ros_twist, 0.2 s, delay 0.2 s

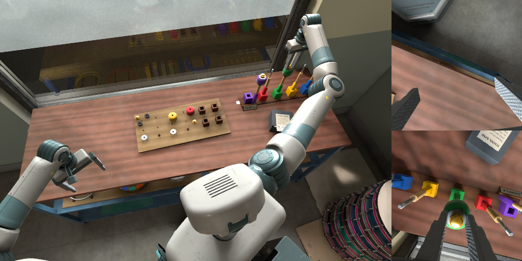R 380 -889 269, 0 0 -100, 42 91 0, 31. L 570 234 253, 0 0 -100, 0 100 0, 128. Base. Camera 42 91 1176, 37 -32 -87, -67 -74 -1

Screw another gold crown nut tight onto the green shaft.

right_twist: {linear: {x: 0.000, y: 0.000, z: 0.000}, angular: {x: 0.00, y: 0.00, z: 2.08}}
right_gripper: {position: 0.031}
left_twist: {linear: {x: 0.000, y: 0.000, z: 0.000}, angular: {x: 0.00, y: 0.00, z: 0.00}}
left_gripper: {position: 0.128}
cmd_vel: {linear: {x: 0.000, y: 0.000}, angular: {z: 0.00}}
